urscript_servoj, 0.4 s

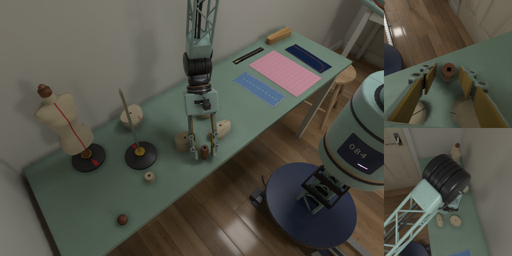R joints 58 60 116 58 36 6, 477 -397 43, 28 48 -83, 86 -51 -1, 57. Torso joints 221. Camera 838 -38 858, -39 -47 -80, -77 64 0
servoj([1.0093, 1.0553, 2.0223, 1.0057, 0.6243, 0.1057])
rq_move(172)
set_torso([0.221])

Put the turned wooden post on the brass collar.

servoj([1.0076, 1.0589, 2.0238, 1.0189, 0.6198, 0.0946])
rq_move(230)
